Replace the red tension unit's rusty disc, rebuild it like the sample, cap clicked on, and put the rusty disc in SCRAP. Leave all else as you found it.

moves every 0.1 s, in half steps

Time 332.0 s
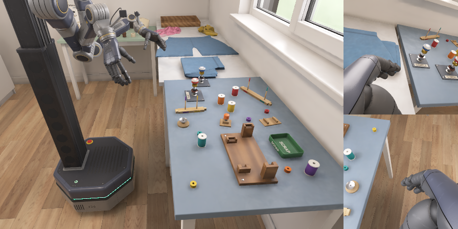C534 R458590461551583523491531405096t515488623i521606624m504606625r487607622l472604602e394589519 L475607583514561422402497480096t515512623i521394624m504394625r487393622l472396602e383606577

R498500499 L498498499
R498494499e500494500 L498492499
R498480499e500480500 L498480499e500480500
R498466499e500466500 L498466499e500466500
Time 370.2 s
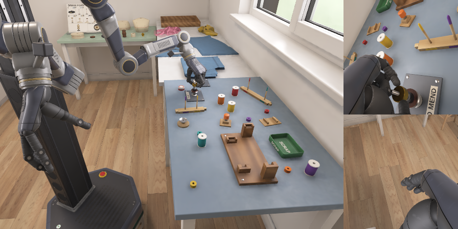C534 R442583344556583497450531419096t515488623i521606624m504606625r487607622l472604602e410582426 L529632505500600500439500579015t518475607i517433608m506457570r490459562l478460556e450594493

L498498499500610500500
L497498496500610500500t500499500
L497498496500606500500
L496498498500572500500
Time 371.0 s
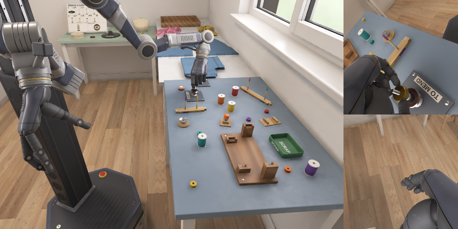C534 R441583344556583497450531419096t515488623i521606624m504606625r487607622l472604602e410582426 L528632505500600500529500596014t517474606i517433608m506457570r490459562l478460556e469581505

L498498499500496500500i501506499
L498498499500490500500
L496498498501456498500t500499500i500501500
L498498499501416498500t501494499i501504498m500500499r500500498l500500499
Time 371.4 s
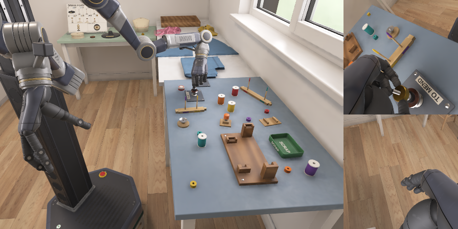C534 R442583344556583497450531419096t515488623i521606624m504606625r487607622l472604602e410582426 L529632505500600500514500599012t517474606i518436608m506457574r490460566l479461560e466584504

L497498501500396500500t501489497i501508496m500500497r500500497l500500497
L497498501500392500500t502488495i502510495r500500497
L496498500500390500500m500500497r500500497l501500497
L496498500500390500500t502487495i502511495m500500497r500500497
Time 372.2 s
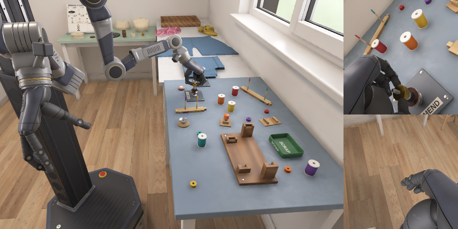C534 R442583344556583497450531419096t515488623i521606624m504606625r487607622l472604602e410582426 L528632506499600500400499510010t517471607i518436608m506457567r490460559l479460554e433598483

L495498497500412500500
L496498495502414501500
L496498495502412501500i502512494m500499498r499499498l500499499
L496498495501408498500
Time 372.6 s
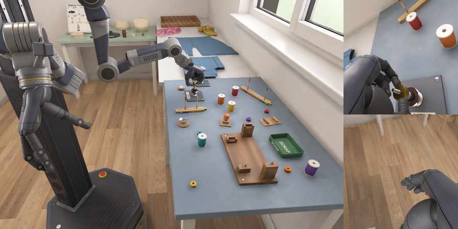C534 R442583344556583497450531419096t515488623i521606624m504606625r487607622l472604602e410582426 L528632506499600499416499446010t517471607i517436608m506456564r490459557l479460552e430598482

L496498495503404499500
L497498496502398501500m500499499r500498499l500499499
L497498496499394502500
L497498496499392502500
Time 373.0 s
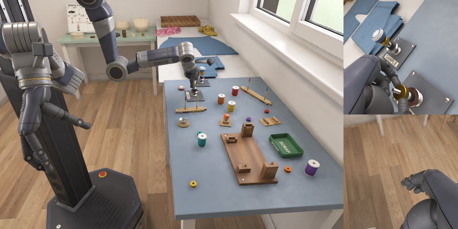C534 R442583344556583497450531419096t515488623i521606624m504606625r487607622l472604602e410582426 L527632506500600499477499403011t518471607i517436608m506455563r490457556l478458551e443597481

L497498496502390501500e605466489
L497498496502390501500
L499498497500392500500
L497496496500420500500
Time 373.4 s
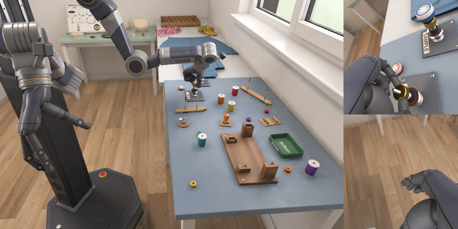C534 R442583344556583497450531419096t515488623i521606624m504606625r487607622l472604602e410582426 L527632505500600500556500417011t518471607i517436608m506455562r490457556l478458551e465588478

L497496496500464500500
hold
hold
L496498498500502500500t500489495
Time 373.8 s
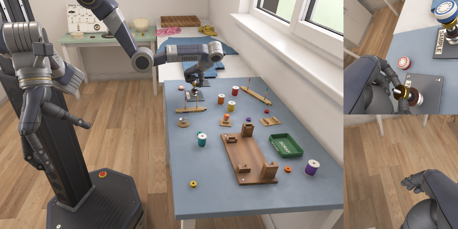C534 R442583344556583497450531419096t515488623i521606624m504606625r487607622l472604602e410582426 L527632505500600500569500428011t518471607i518436608m506455562r490457556l478458551e469586478

L498498499500504500500t500495498i501506498
L498498499500512500500t499500500i500500501
L497498501500550500500t500502500i500498500
L497498501501588498500t500503500i500497500
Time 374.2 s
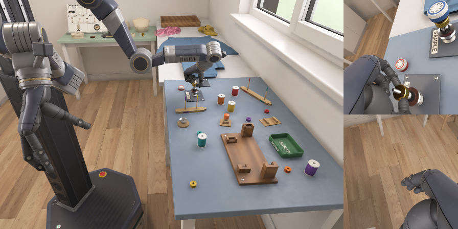C534 R442583344556583497450531419096t515488623i521606624m504606625r487607622l472604602e410582426 L527632505500600500556500417013t518472607i517434609m506455562r490457556l478458551e465588478

L497498501501606498500i500498499
L497498501500610500500
L499498502500610500500m500501502r500501501l500501501
L499500502500608500500m500501505r500501502
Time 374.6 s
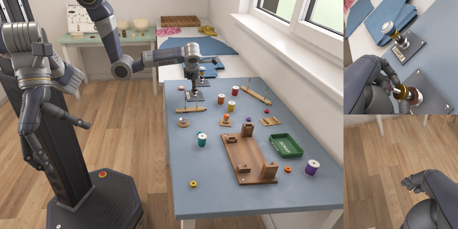C534 R441583344556583497450531419096t515488623i521606624m504606625r487607622l472604602e410582426 L527631506500600500477499403016t518474607i517432608m506455563r490457556l478458551e444597482

L500500500500606500500t499500500m500501506r500503503l501503503
L500498500500602500500m500500506r500502505l501502505
L499498502499596497500m500501504
L499500502499590497500r500500503
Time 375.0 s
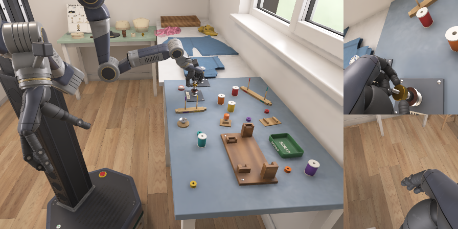C534 R441583344556583497450531419096t515488623i521606624m504606625r487607622l472604602e410582426 L528631505499600500416499446015t517474607i517432608m506456570r490460561l479461556e430598482

L499500502501588498500m500500502r500500502l500500501
L500500500500588500500m500500501l500500501
L501498498500588500500r500500501
L501498498500596500500
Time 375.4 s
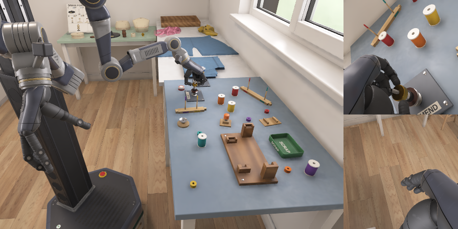C534 R442583344556583497450531419096t515488623i521606624m504606625r487607622l472604602e410582426 L528632506499600500400499510015t517474607i517432608m506457572r490460563l478461557e433598483

L499498497500604500500
L499498497498610499500
L499498497498612499500
L499498497501610498500e580464564
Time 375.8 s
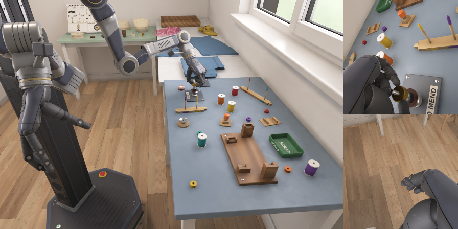C534 R442583344556583497450531419096t515488623i521606624m504606625r487607622l472604602e410582426 L528632505499600500439500579015t517475607i517432608m506457572r490460563l478461557e450594493

L499498497501610498500
L496498498500610500500
L497496496500606500500
L496498498500570500500
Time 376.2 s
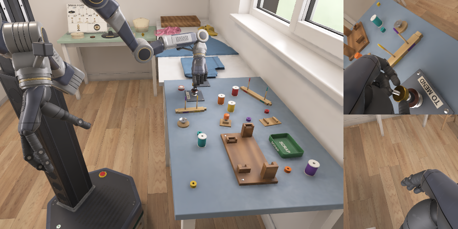C534 R442583344556583497450531419096t515488623i521606624m504606625r487607622l472604602e410582426 L529632505500600500517500599015t517475607i517432608m506457572r490460563l478461557e467583504

L496498498500528500500
Lr500500501l501500501
hold
Lt500497500i500503500m500500503r500500503l501500502
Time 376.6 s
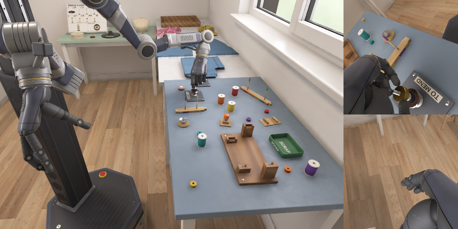C534 R441583344556583497450531419096t515488623i521606624m504606625r487607622l472604602e410582426 L528632505500600500529500596015t517475607i517432608m506457572r490460564l479461558e469581505

L498500499500496500500t500494500i500505500
L498500499500490500500t500500499i500505500l500500501
L498498499500456500500t500501499i501505500
L498498499500416500500t501497498i501503498m500500499
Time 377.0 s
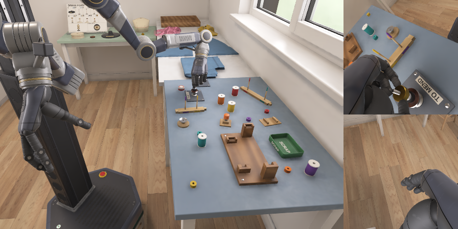C534 R442583344556583497450531419096t515488623i521606624m504606625r487607622l472604602e410582426 L529632505500600500514500599013t517474607i518437609m506457574r490460566l479461560e466584504

L497498501501396498500t501491497i501506496m500500497r500500497l500500498
L496498503501392498500t502487495i502510494l501500497
L496498500500390500500m500500497r500500497
L496498500500390500500t501488495i502512494m500500497r500500497l501499497
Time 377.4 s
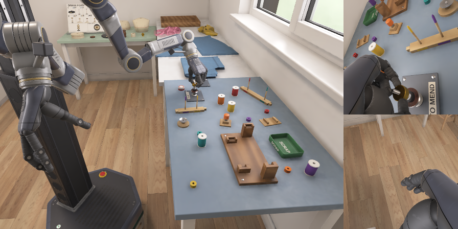C534 R442583344556583497450531419096t515488623i521606624m504606625r487607622l472604602e410582426 L529632506500600500438500578010t517472606i518436608m506457571r490460563l479461557e450594493

L495498497500392500500m500500497r500500497
L495498497500392500500m500500497r500500497l500500498
L495498497500398500500t502489495m500500497r500500497l500500498
L495498497503408499500
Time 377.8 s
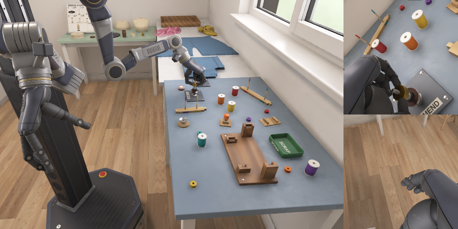C534 R442583344556583497450531419096t515488623i521606624m504606625r487607622l472604602e410582426 L528632506499600499400499509010t517471606i517436608m506457567r490460560l479461554e433598483

L495498497503412499500m500500497r500499497l500499498
L496498495502414501500
L496498495502414501500
L496498495502408501500m500499498r499499499l500499499
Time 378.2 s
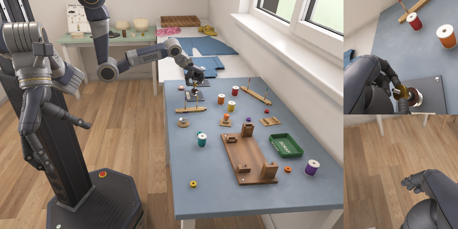C534 R442583344556583497450531419096t515488623i521606624m504606625r487607622l472604602e410582426 L528632506500600500416500446010t518471606i517436608m506457564r491459557l479460552e430598482

L496498495500404500500
L496498495500400500500
L498498495501394503500t500489496m500499499r500498499l500499499
L498498495501390503500
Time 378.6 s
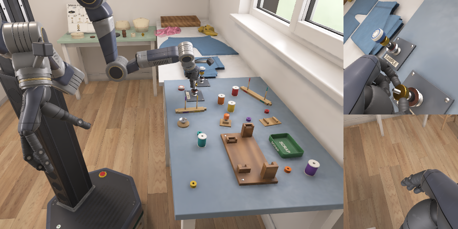C534 R442583344556583497450531419096t515488623i521606624m504606625r487607622l472604602e410582426 L527632506500600499477499403011t518471606i517436608m506455563r490458556l478458551e443597482

L497498496502390501500
L497496496501392503500e603458488
L497496496499392502500
L497496496500420500500
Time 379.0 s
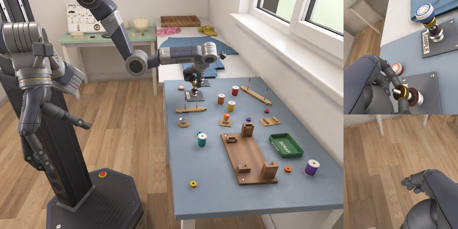C534 R442583344556583497450531419096t515488623i521606624m504606625r487607622l472604602e410582426 L527632505500600500556500417011t518471607i518436608m506455562r490457556l478458551e465588479

L497496496500464500500
hold
hold
Lt500490496
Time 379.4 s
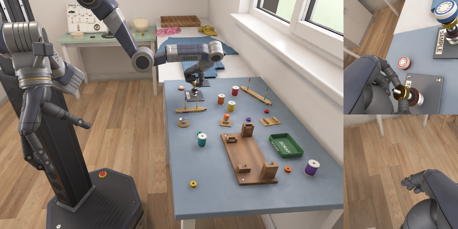C534 R442583344556583497450531419096t515488623i521606624m504606625r487607622l472604602e410582426 L527631505500600499569500428011t518471607i518436608m506455562r490457556l478458551e469586478

L498496499501504498500t500495498i501506497
L498496499501512498500t500501500i500500501
L498496499501550498500t500502500i500498500
L497498501500590500500t499503500i499497499
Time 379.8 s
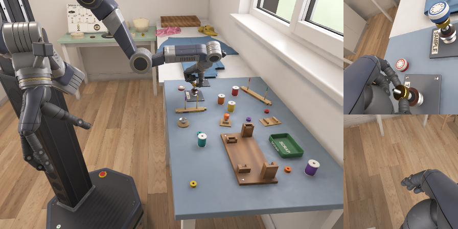C534 R442583344556583497450531419096t515488623i521606624m504606625r487607622l472604602e410582426 L528631505500600500556500417013t518472607i517434609m506455562r490457556l478458551e465588478

L497500501500608500500i500498499
L497498501500610500500
L497498501500610500500i500499500m500501502r500501502l500501501
L499500502501608498500m500501505r500502504l500502504
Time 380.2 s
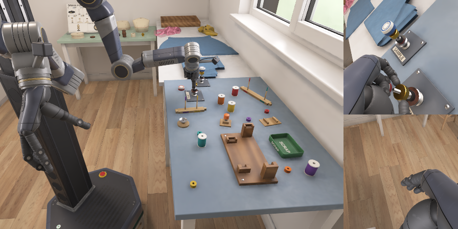C534 R441583344556583497450531419096t515488623i521606624m504606625r487607622l472604602e410582426 L527631505499600499477499403016t517475607i517432608m506455563r490457556l478458551e444596482

L500500500501604498500t500499500m500501505r500502504
L500498500500602500500m500500506r500501504
L499498502500596500500m500500505r500501504l500500503
L499500502499590497500l501500502
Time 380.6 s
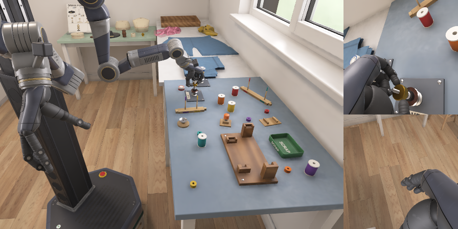C534 R441583344556583497450531419096t515488623i521606624m504606625r487607622l472604602e410582426 L528631505499600500416499446015t517474607i517432608m506456570r490459562l478460555e430598482

L502500501498588499500i500501500m500500502r500500502
L500500500500588500500r500500502l501500501
L500498500501588498500m500501501l500500501
L500498500500596500500
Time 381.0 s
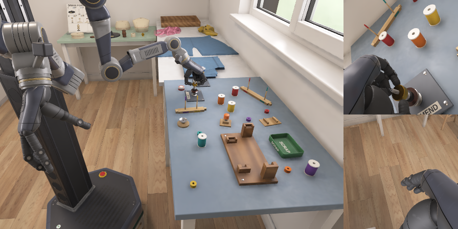C534 R442583344556583497450531419096t515488623i521606624m504606625r487607622l472604602e410582426 L528631506499600500400499509014t517474607i517432608m506456572r490459564l479460557e433598483

L499498497500606500500l500501501
L499498497498610499500
L499498497498610499500
L499498497500610500500m500499500
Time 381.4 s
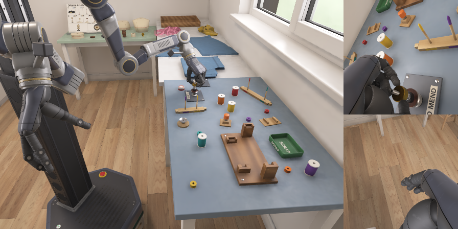C534 R442583344556583497450531419096t515488623i521606624m504606625r487607622l472604602e410582426 L528632505500600500438500579014t517474607i517433608m506457572r490459565l478461558e450594493

L499498497501610498500t500500499e579456561
L499498497500610500500
L496498498500606500500
L496496498500572500500
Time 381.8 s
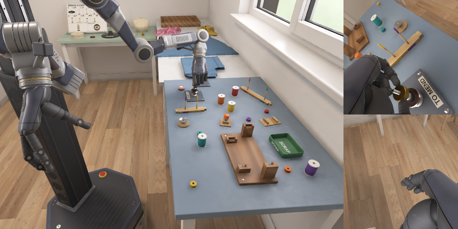C534 R442583344556583497450531419096t515488623i521606624m504606625r487607622l472604602e410582426 L529632505500600500517500599015t517474606i517433608m506456572r490459565l478461558e467583504

L496498498500528500500
hold
hold
L496498498500494500500i501503500m500500502r500500501l501500502
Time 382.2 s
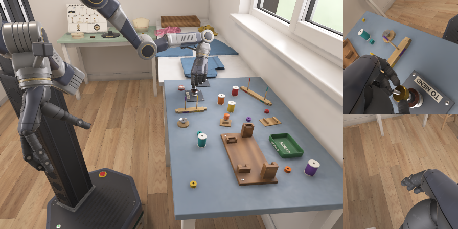C534 R441583344556583497450531419096t515488623i521606624m504606625r487607622l472604602e410582426 L528631505500600500529500596015t517474606i517433608m506456572r490459565l478461558e469581505

L498498499500484500500i501505500
L498498499500450500500i501505500
L498496499501412498500i500503500
L497496501501394498500t500495499i500503498m500500499l500500499
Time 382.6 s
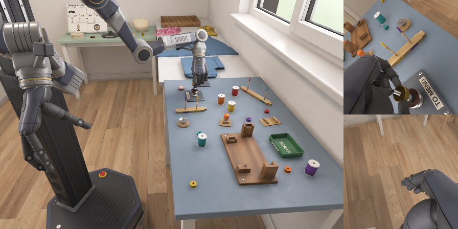C534 R442583344556583497450531419096t515488623i521606624m504606625r487607622l472604602e410582426 L529631505500600500492500600013t517474606i518437608m506456574r490459566l479461560e462587501

L496496503500390500500t501491497i501507496m500500497r500500497l500500497
L497496501500390500500t502487496i502511494
L496496500500390500500t502489496m500500497r500500497l501500497
L496496500500392500500t501488495i502513493m500500497r500500497l501499497
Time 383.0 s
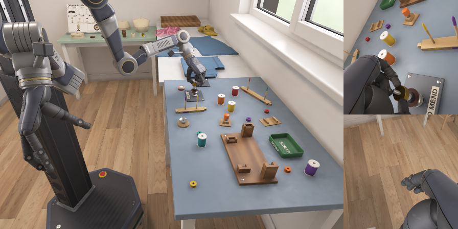C534 R442583344556583497450531419096t515488623i521606624m504606625r487607622l472604602e410582426 L528631506499600500420499560011t517472606i518436608m506456571r490460563l479461557e444596489

L495496497501394498500m500500497
L495496497503398499500m500500497r500500497l500500498
L495496497500406500500m500500497r500500497l500500498
L495496497500410500500
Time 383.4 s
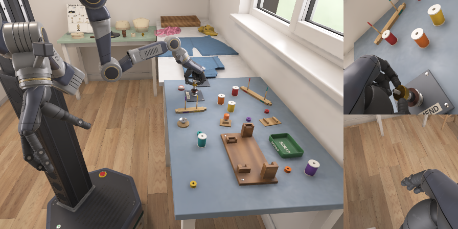C534 R442583344556583497450531419096t515488623i521606624m504606625r487607622l472604602e410582426 L528631506500600499401499488010t517471606i517435609m507456567r490460559l479460554e431598482

L495496497502412501500m500500497r500499498l500499498
L496498495502412501500
L496498495502406501500
L496498495502398501500m500499498r499499499l500499499
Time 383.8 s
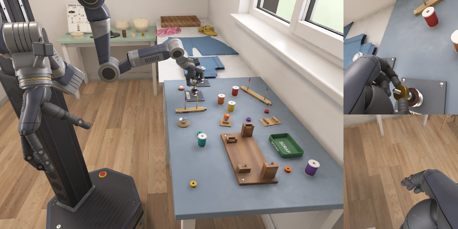C534 R442583344556583497450531419096t515488623i521606624m504606625r487607622l472604602e410582426 L528631506500600499431499428010t517471606i517435609m507456564r490459557l479459552e432598482

L496498495502394501500
L497496496502392501500
L497496496501390503500r500499499e603472492
L497494496500390500500
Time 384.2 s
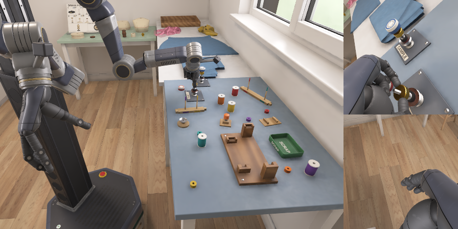C534 R442583344556583497450531419096t515488623i521606624m504606625r487607622l472604602e410582426 L527631505500600500506500400011t518471606i517436609m507455563r490458556l478458551e451595481

L497492496500390500500
L497490496500398500500
L497490496500438500500
L497494496500480500500
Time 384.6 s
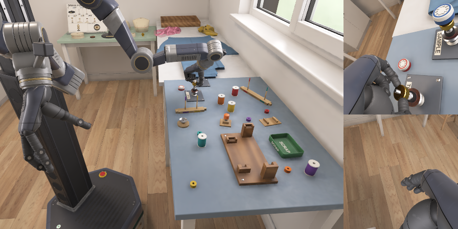C534 R442583344556583497450531419096t515488623i521606624m504606625r487607622l472604602e410582426 L527630505500600500568500426011t518471606i517436608m507455563r490457556l478458551e469586478

hold
hold
L498488499e501498489
L498478499e504496475
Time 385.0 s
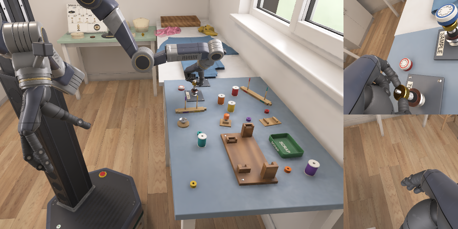C534 R442583344556583497450531419096t515488623i521606624m504606625r487607622l472604602e410582426 L527629505500600500569500427011t518471606i517436608m507455563r490457556l478458551e469586477

L498470499e507492465
L498466499e508488463
L498472499501506498500e502492474
L500482500500514500500e496502491
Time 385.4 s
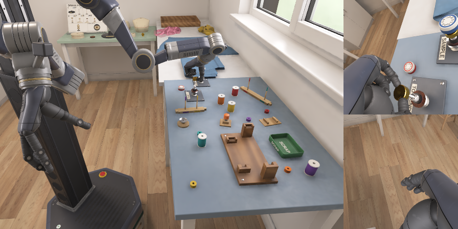C534 R442583344556583497450531419096t515488623i521606624m504606625r487607622l472604602e410582426 L528623505500600500567500426011t518471606i517436608m507455563r490457556l478458551e470584470

L505490503500522500500
L513496502500530500500
L520508501500536500500
L526520502501538498500
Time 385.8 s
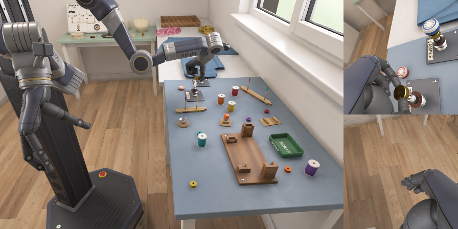C534 R442583344556583497450531419096t515488623i521606624m504606625r487607622l472604602e410582426 L531623505500600499550500413011t518471606i517436608m507455563r490457556l478458551e468586471

L528528503501538498500
L529528504500538500500
L529528504500538500500
L530528502501538498500
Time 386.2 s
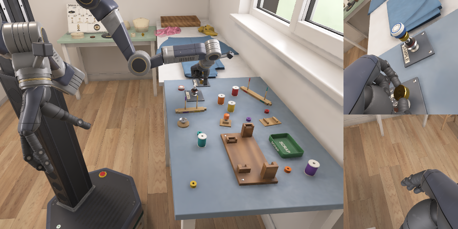C534 R442583344556583497450531419096t515488623i521606624m504606625r487607622l472604602e410582426 L538629506499600500522500403011t518471606i517436608m507455563r490457556l478458551e466587473

L530528502501538498500
L528528503500538500500
L525530504500538500500
L523530503499536497500
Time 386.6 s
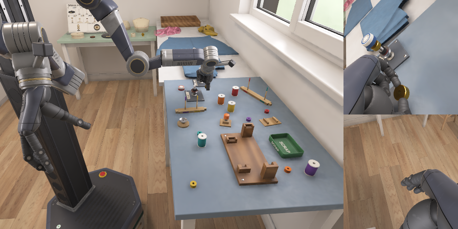C534 R442583344556583497450531419096t515488623i521606624m504606625r487607622l472604602e410582426 L544636507499600500493500400011t518471606i517436608m507455563r490457556l478458551e464589475

L515530501499534497500
L508530502501530498500
L503526499501522498500
L498522499500512500500t499489496i503514493
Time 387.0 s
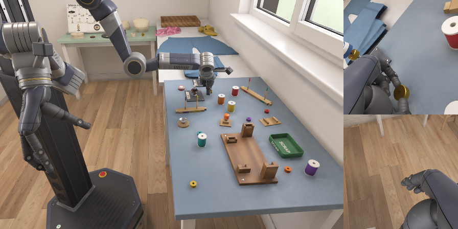C534 R442583344556583497450531419096t515488623i521606624m504606625r487607622l472604602e410582426 L547643507500600500471500404011t518471606i517436608m507455563r490457556l478458551e460591476

L498518499500506500500
L500514500
L497508501
hold
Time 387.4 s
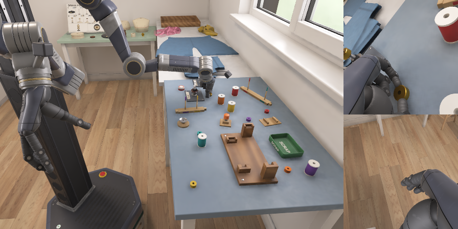C534 R442583344556583497450531419096t515488623i521606624m504606625r487607622l472604602e410582426 L547647507499600500469500405011t516471607i518436609m507455563r490457556l478458551e460591477

hold
Lt501494498i501507497
Lt501500500i500501500
L498498499500498500500t500502500i500499500
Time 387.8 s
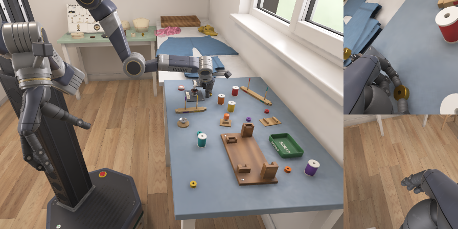C534 R442583344556583497450531419096t515488623i521606624m504606625r487607622l472604602e410582426 L547647507500600500469500405011t517472607i518436609m507455563r490457556l478458551e460591477

L498496499t499503500i500498500
L498484499
L498468499499500497500
L498458499498500495500t500499500i499499500m500501502r500501502l500501501
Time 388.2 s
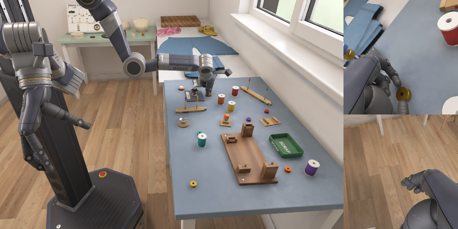C534 R442583344556583497450531419096t515488623i521606624m504606625r487607622l472604602e410582426 L547644507500600500470500405015t516474607i518434609m507455563r490457556l478458551e460591477

L496454500497500489500t501499499i499499499m500501506r500501504l500501504
L485454499494500481500l500501503
L473454500490500472500i500500499m500500506r500501506l501501505
L454462501489500465500t501499500m500500506l500500503
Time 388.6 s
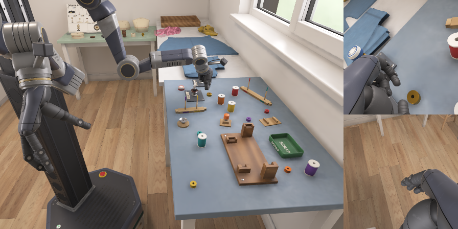C534 R442583344556583497450531419096t515488623i521606624m504606625r487607622l472604602e410582426 L545634507514599495469499405014t517473606i518433608m507456569r490459561l478460555e451595477

L438474502490500463500r500501505l500500503
L428482501488500462500r500500502
L425486502487500464500m500500501r500500502
L433490499490502468500l501500501
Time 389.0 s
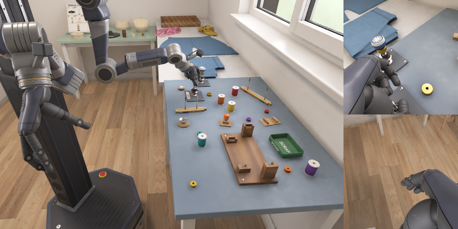C534 R441583344556583497450531419096t515488623i521606624m504606625r487607622l472604602e410582426 L532629507541590487469500405013t517473606i518433608m507456574r490460565l478460558e425599481

L447496498491502470500
L468504497493500478500l500501501
L488510496495500488500l500501501
L507518495496500494500
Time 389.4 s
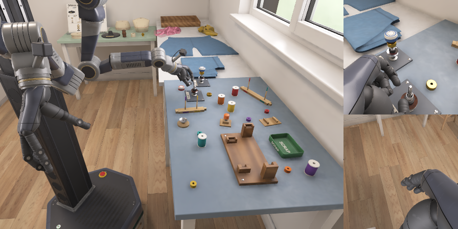C534 R441583344556583497450531419096t515488623i521606624m504606625r487607622l472604602e410582426 L525629506555582482469500405013t517472606i518433608m507456574r490460566l478461559e410596483

L515524497
L516524495
L512522495
L506512496
